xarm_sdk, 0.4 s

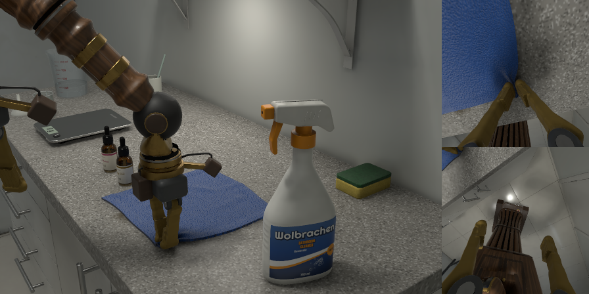R 365 4 1053, 0 0 -100, 0 -100 0, 100. L 509 220 887, 0 0 -100, 68 -73 0, 3. Camera 737 -455 1337, -18 91 -38, 98 19 -2
right.set_servo_cartesian([364.6, 3.8, 1053.4, 179.9, 0.1, 0.0])
right.set_gripper_position(850)
left.set_servo_cartesian([508.6, 219.9, 886.6, 179.9, -0.1, 43.0])
left.set_gripper_position(28)

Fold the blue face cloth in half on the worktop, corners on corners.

right.set_servo_cartesian([364.9, 3.9, 1053.3, 179.9, 0.0, 0.0])
left.set_servo_cartesian([507.5, 222.0, 885.7, 179.9, -0.1, 43.0])
left.set_gripper_position(0)
